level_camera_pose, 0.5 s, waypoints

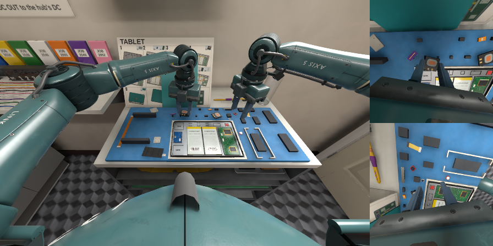R 206 303 361, 1 100 1, 38 1 -92, 45. L -3 337 399, -2 100 0, 97 1 -25, 33. Base. Head 0 46. Camera 389, 0 72 70, 100 0 0
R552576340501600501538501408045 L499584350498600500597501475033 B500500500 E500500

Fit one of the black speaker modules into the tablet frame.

R551576340 L494587336486599500599514500025
